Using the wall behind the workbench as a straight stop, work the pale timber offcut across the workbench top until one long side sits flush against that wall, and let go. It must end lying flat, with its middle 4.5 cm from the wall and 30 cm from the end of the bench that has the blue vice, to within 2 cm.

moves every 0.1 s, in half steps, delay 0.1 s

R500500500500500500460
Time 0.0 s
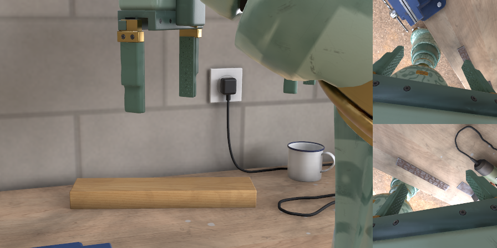C512 R547529460500600500546500589110e612500482 L493524393500600499547501588110e465462327

R501506509502506501460
R498514525502514501460
R498524542504522502460 L501498498
R499534556505528504460
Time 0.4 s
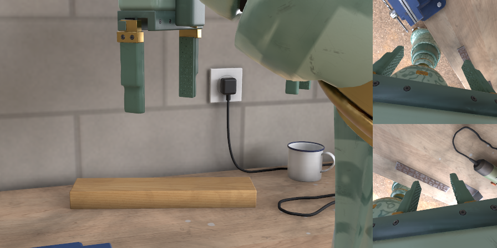C512 R547531463500600500552500585041e613499481 L493524393500600499547501588110e465462327

R498538562505532504470
R498540564505534504500
R498542564507536505500
R498544564507534503500
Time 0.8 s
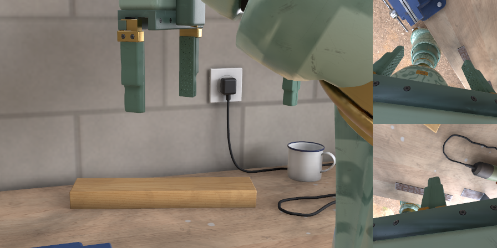C512 R546540477498600504571499571000e619494478 L493524393500600499547501588110e465462327

R498544564507534503500
R496546561507536505500
R497550559507536505500
R498552558507536505500
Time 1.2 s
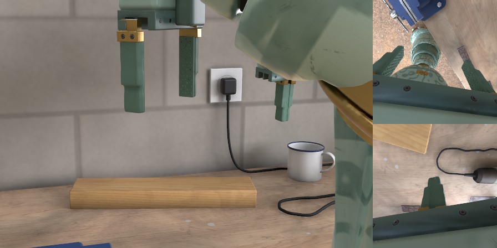C512 R546550490497600509587498550000e620494478 L493524393500600499547501588110e465462327

R499552556507536505500
R498556551507534503500
R498560547506534502500
R498562542505534504500
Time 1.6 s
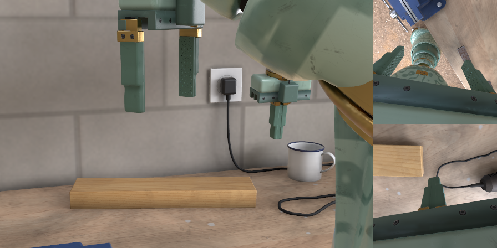C512 R545563502499599514597498526000e618497479 L493524393500600499547501588110e465462327

R500558532507532505500
R500548522506526502500
R499530513504516502500
R498512504
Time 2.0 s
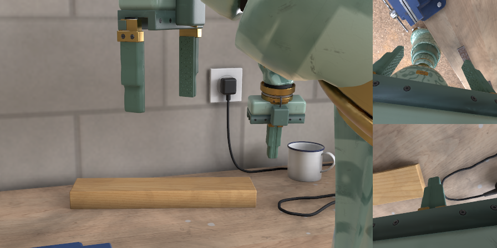C512 R545574508500599517600499505000e614502481 L493524393500600499547501588110e465462327

R500502500
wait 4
R501498498
hold
hold
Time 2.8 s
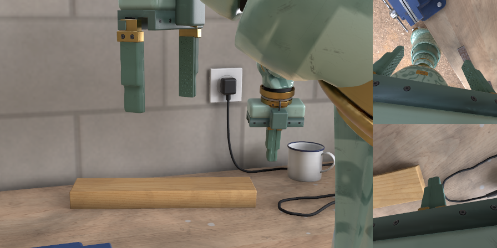C512 R545575508500598517600500504000e614503481 L493524393500600499547501588110e465462327

R498502499
R494522498
R492546494
R490566494
R485576494499502502500
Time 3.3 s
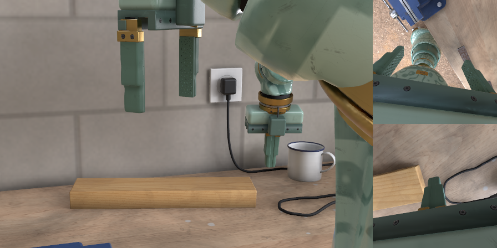C512 R544580508500598517600500504000e612506481 L493524393500600499547501588110e465462327

R479568493
R474550494
R467526495
R462506497
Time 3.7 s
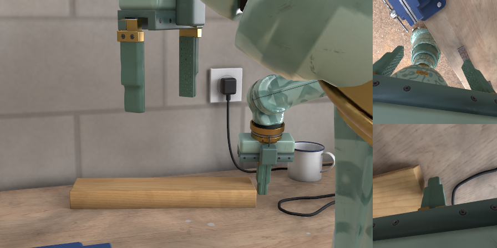C512 R541593507499599517600500503000e607515482 L493524393500600499547501588110e465462327

R456498497502500501500
R447498498
R436498498
R432498498 L500500500
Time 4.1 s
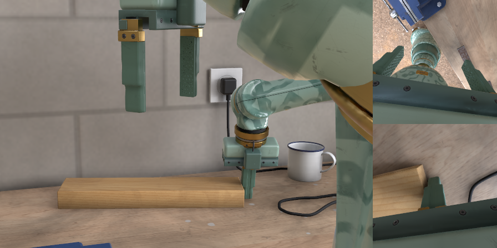C512 R531595506499598517600500503000e600522482 L494524393500600499547501588110e465462327

R434496497
R443496496
R453498498
R467494497
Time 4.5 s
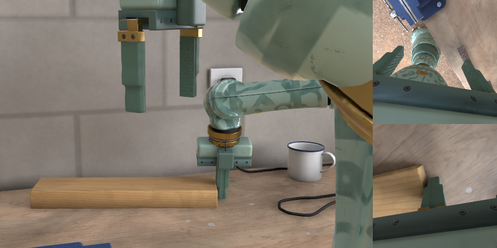C512 R518595506499599517600500503000e588528481 L494524394500600499547501588110e465462327

R487472495
R505444489
R503428482
R487428475
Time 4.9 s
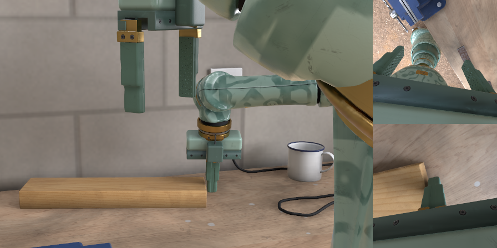C512 R514589504499598518600500503000e586527482 L493524394500600499547501588110e465462327

R452454469
R422482464501500498540 L498500499
R406496461503500499540
R406498461502500501540
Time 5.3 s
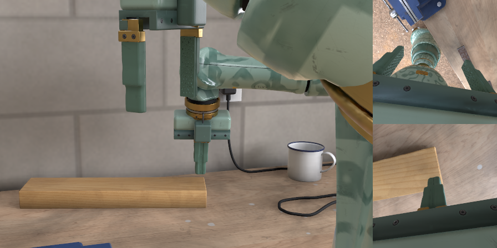C512 R504579498499598518600500503012e577526482 L493524393500600499547501588110e465462327

R408496462502500501540
R408496462502500501540
R406496461504500502530
R409498463
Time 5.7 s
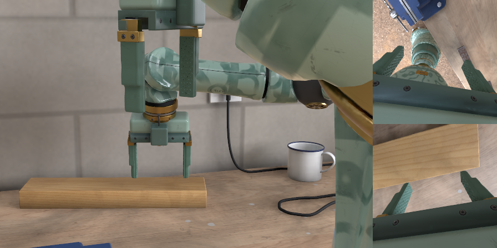C512 R484579490500598519600500503092e557528476 L493524393500600499547501588110e465462327

R422498468
R439498475
R467498486
hold
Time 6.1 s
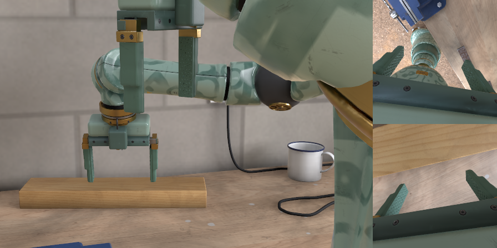C512 R467578483500598520600500503110e540527467 L493524393500600499547501588110e465462327

hold
R502500501
R500504500
R501522503
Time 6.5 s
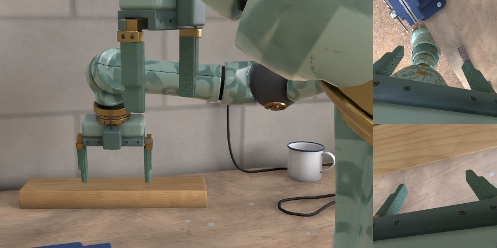C512 R466578483499598520600500503110e539527466 L493524393500600499547501588110e465462327

R507542505
R510558508502500501500
R507560514
R505542524
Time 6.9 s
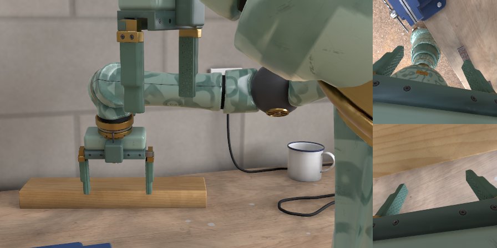C512 R466586484499598521600500503110e539530465 L493524393500600499547501588110e465462327

R503520534500498500500
R504506536502494501500
R506500537506490500500
R509498547508486501500
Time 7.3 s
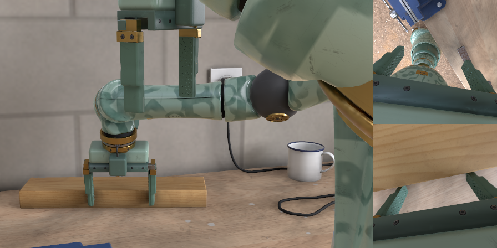C512 R467593490499598521600500505110e539531464 L493524393500600499547501588110e465462327

R510498554508484501500
R510498560510482502500
R507498561510480502500
R505498556510482502500
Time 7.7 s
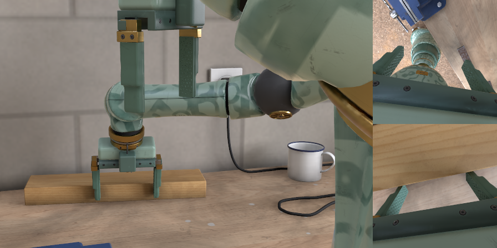C512 R469593500495596526599500517110e541530466 L493524393500600499547501588110e465462327

R502498548508484501500
R500498541508488501500
R499498534506492502500
R498500527504496502500
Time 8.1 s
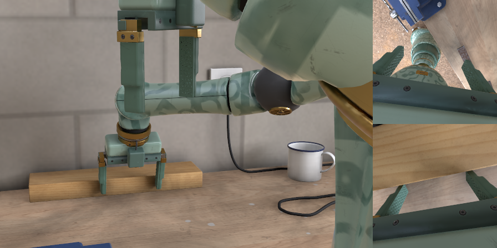C512 R469593511491595531596500529110e541529466 L493524393500600499547501588110e465462327

R496500520504498502500
R497498512
hold
hold
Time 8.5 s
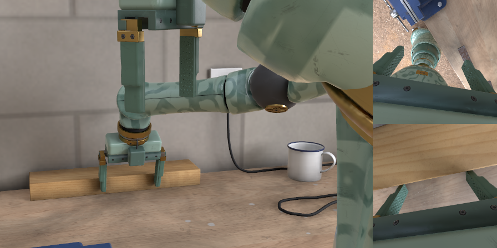C512 R469593514490594532595500531110e539528465 L493524393500600500547501588110e465462327

R506488492 L500500504
R512472470e551504534
R515456448e554498537
R519438439
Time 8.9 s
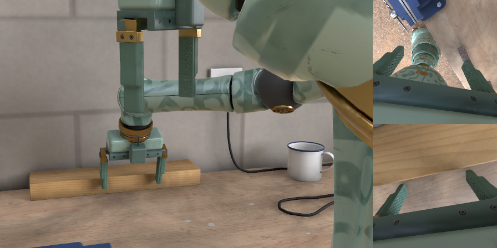C512 R470590511489594533595500531110e544528469 L493524394500600499547501588110e465462327

R519426439 L502498496
R516424446
R514428456
R513438464 L500500500
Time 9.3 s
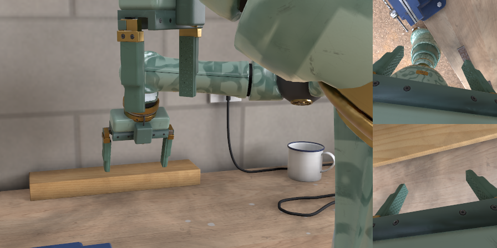C512 R473575500489594533595501531110e552526475 L493524393500600499547501588110e465462327

R507462477
hold
hold
hold
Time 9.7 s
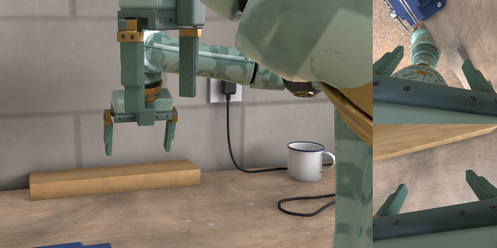C512 R475567495489594533595500531110e554523477 L493524393500600499547501588110e465462327

R501498498
hold
hold
hold
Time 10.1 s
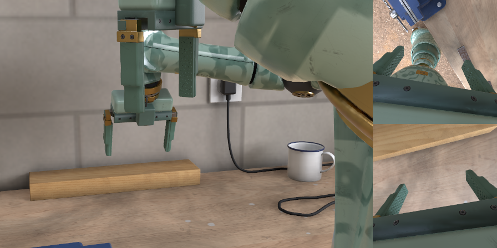C512 R475567495489594533595500531110e554523477 L493524393500600499547501588110e465462327

hold
hold
hold
hold
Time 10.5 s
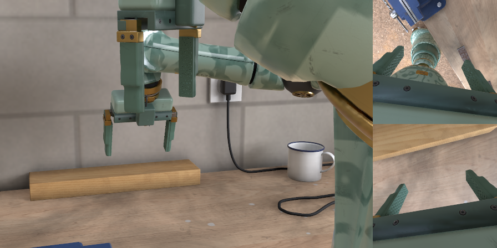C512 R475567495489594533595500531110e554523477 L493524393500600499547501588110e465462327

done
